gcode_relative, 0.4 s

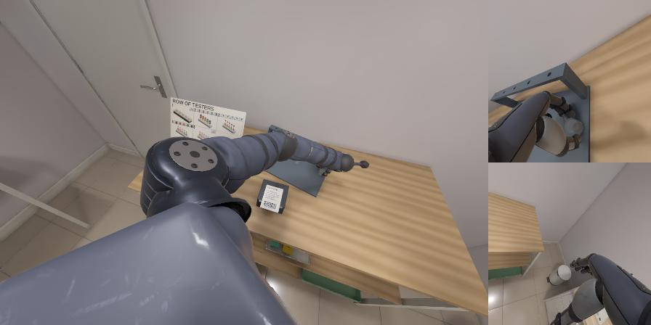R 352 -437 525, 0 0 -100, 100 0 0, 96, tips 15 -12 123, 21 106 124, 4 106 125, -13 107 122, -28 104 102. L 676 335 33, 0 0 -100, -52 -86 0, 30, tips 15 -24 124, 23 -70 125, 6 -69 126, -10 -40 66, -22 -39 59. Base. Head 63 51. Camera 85 68 725, 29 56 -77, 89 -46 0

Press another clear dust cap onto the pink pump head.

T2 G91 G1 X0.0 Y0.0 Z0.0 A0.0 B0.0 C0.0 S17.0
T2 M100 (thumb) 0.2 -6.7 0.1
T2 M100 (index) 0.0 6.2 0.0
T2 M100 (middle) 0.0 8.2 -0.9
